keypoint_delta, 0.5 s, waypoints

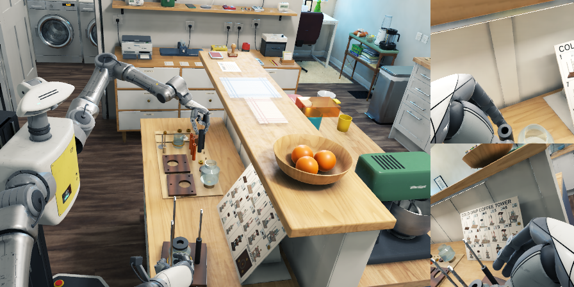R -57 798 721, -28 50 82, 95 0 32, 19, tips 16 33 134, 25 69 135, 6 68 135, -11 69 131. L 3 827 1511, 8 91 -41, -98 0 -19, 6, tips 16 -35 134, 17 -65 135, 7 -48 68, -11 -47 60. Base. Camera 1888, 4 50 86, 100 -8 0

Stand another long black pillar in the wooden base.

R500500500496500498504500501t500500500i500500500m500500500r500500500 L484438314494500501483500495t501488496i502512496m500500500r500500500 B500500500
